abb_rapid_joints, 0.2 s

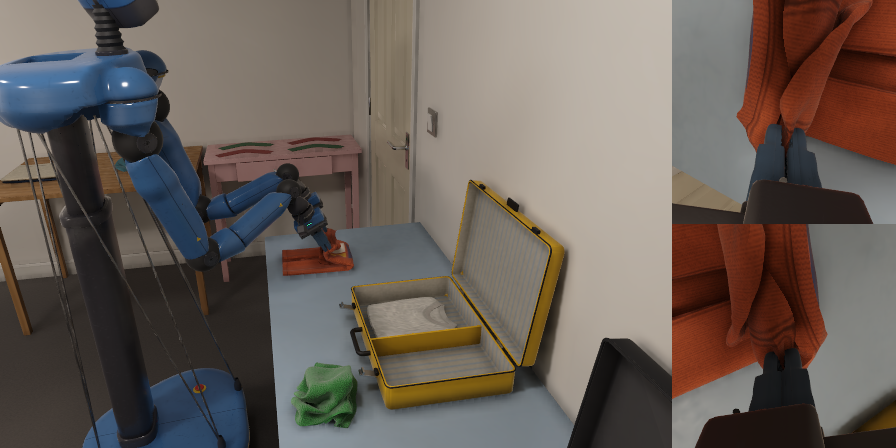R joints -28 13 102 -13 -89 -57, 557 -20 88, 48 0 -88, 87 -13 47, 4. L joints -11 10 106 3 -88 -88, 573 108 88, 45 -14 -88, -88 13 -46, 6. Torso joints 646. Base. Camera 244 -1528 831, 21 89 -40, 97 -24 -4
T_ROB_R: MoveAbsJ [-27.7,12.9,101.6,-12.9,-89.1,-57.2], vmax, fine, tool0;
T_ROB_R: g_MoveTo 3.6;
T_ROB_L: MoveAbsJ [-11.0,10.2,105.6,2.8,-88.2,-88.0], vmax, fine, tool0;
T_ROB_L: g_MoveTo 6.2;
Set_torso [646.0];
Set_base [0.0,0.0,0.0];

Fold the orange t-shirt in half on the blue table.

T_ROB_R: MoveAbsJ [-27.5,13.2,100.9,-12.7,-88.8,-57.3], vmax, fine, tool0;
T_ROB_R: g_MoveTo 0.0;
T_ROB_L: MoveAbsJ [-11.0,10.6,104.9,2.8,-88.0,-88.0], vmax, fine, tool0;
T_ROB_L: g_MoveTo 4.7;
Set_base [-38.5,5.7,0.0];
